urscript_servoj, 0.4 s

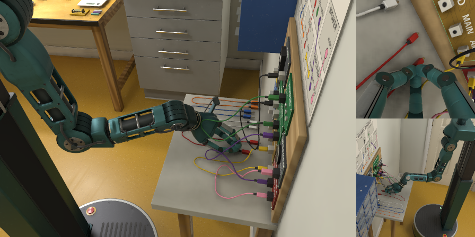R joints -10 2 99 25 -62 60, 560 79 26, 79 -16 -59, 12 -91 40, 0, tips 0 -6 154, 6 4 155, -6 3 154. Torso joints 703. Camera 447 -539 746, -6 72 -69, 100 3 -6
servoj([-0.1661, 0.0296, 1.7219, 0.4284, -1.0868, 1.0512])
rq_move(255)
set_thumb([0.000, -0.006, 0.154])
set_index([0.006, 0.004, 0.155])
set_middle([-0.006, 0.003, 0.154])
set_torso([0.703])

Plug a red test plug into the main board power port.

servoj([-0.2622, 0.0660, 1.6854, 0.3513, -1.0034, 1.1240])
set_thumb([0.000, -0.008, 0.152])
set_index([0.007, 0.004, 0.152])
set_middle([-0.007, 0.004, 0.152])
